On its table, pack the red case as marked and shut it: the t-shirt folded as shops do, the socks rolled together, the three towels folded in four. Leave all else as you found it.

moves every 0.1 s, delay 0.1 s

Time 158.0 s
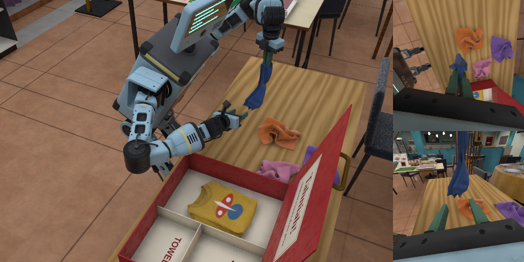C542 R547753555561525575579482442050e445739476 L573710583499600500564500423006e564678656

R503495491511507505500 L502495497500495500500
R502497494507505504500 L501497498500496500500
R501498497503502502500 L500499499
R500499499
hold
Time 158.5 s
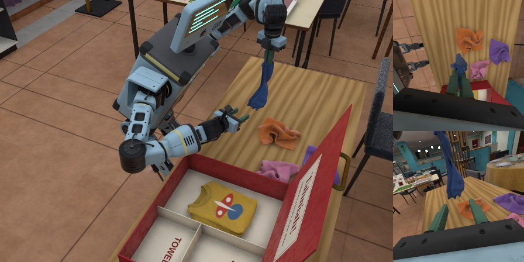C542 R548750551567520571573500432050e442738476 L574708581499600500569500428006e562677653

R500500500500500500500
hold
hold
hold
hold
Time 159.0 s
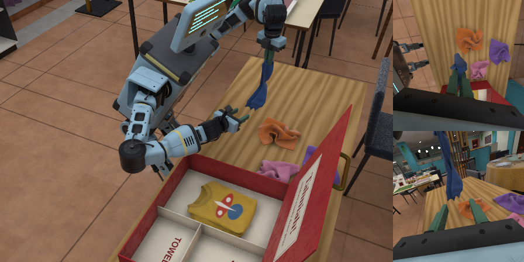C542 R548750551567520572573500432050e442738476 L574708581499600500569500428006e562677654

hold
hold
hold
hold
hold
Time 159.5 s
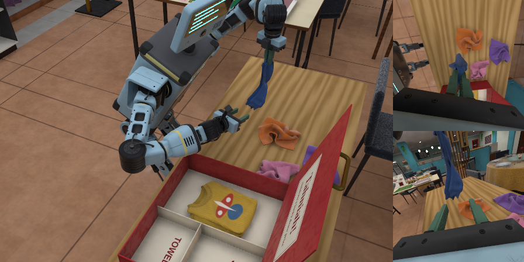C542 R548750551567520572573500432050e442738476 L574708581499600500569500428006e562677654

hold
hold
hold
hold
hold
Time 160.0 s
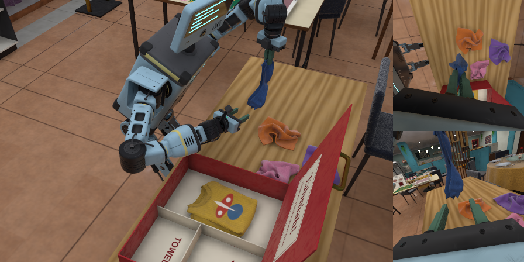C542 R548750551567520572573500432050e442738476 L574708581499600500569500428006e562677654

hold
hold
hold
hold
hold
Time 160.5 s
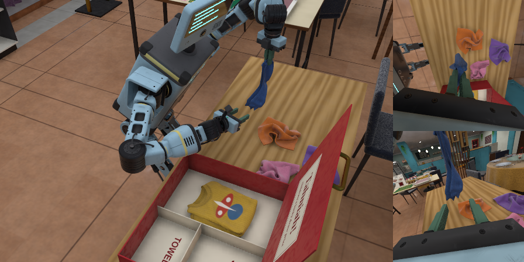C542 R548750551567520572573500432050e442738476 L574708581499600500569500428006e562677654

hold
R502501501500502501500 L501501499500498500500
R504502502499504502503 L503502498500496500500
R505503503499505502500 L505502497500494500500
R507504503499506503500 L506503496500493499500
R505503503499505502500 L504503496500494499500
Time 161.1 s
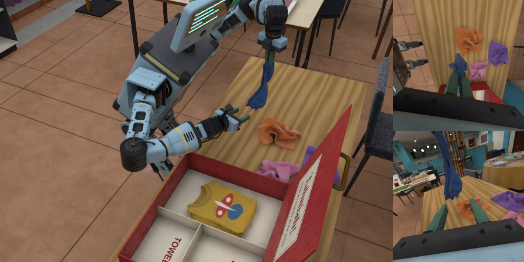C542 R549751552570522568569501428053e443735476 L575709581499600500573500432006e562678653

R502501502e503495500 L502501498500497500500
Re500508500
Re499511500
Re499511500
Re499512500 L500500500
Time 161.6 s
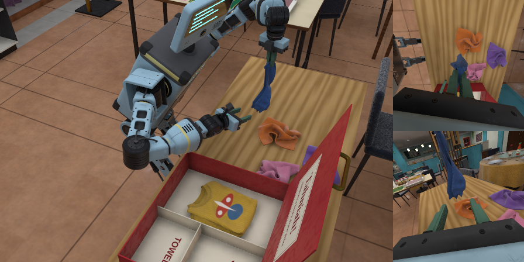C542 R551752553573524564566501425053e445734476 L576709580500600500577500436006e562678652

Re500514501
R499500500e498515501
Re500515502
R500501501e500513501
R500501501499500500500e502514502
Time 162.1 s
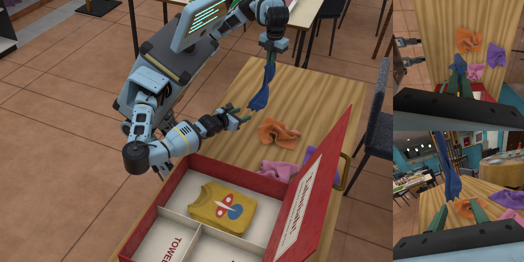C542 R551752552573524564565501424053e445741476 L576709580500600500577500436006e562678652

Re501515502
Re500515502
R500500501e502516503
R500500501500499500500e502517503
Re502518504
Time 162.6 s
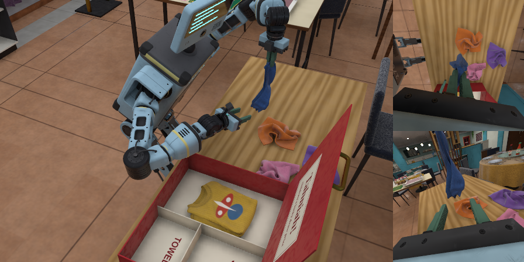C542 R551752553573524563565501424053e445750477 L576709580500600500577500436006e562678652

Re502520505
R500500501e504522506
Re505523507
Re504523508
R500500501e506527511
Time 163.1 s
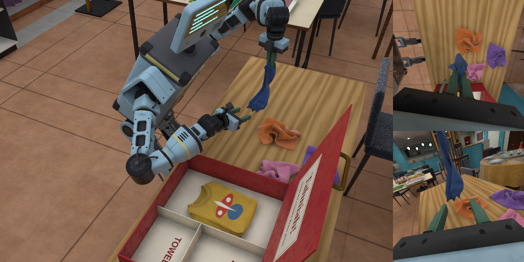C542 R551752553573524564566501425053e446761480 L576709580500600500577500436006e562678651

Re507528512
R501500501e509528513
Re511529516
R500500501500499500500e512530518
R500500501e513530520
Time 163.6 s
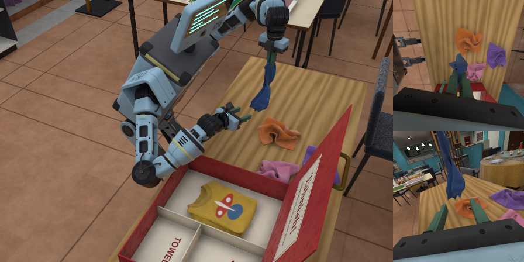C542 R551752553573524564565501424053e450776487 L576709580500600500577500436006e562678651

Re515529522
R500499500499500500500e516528524
R500500498
hold
hold
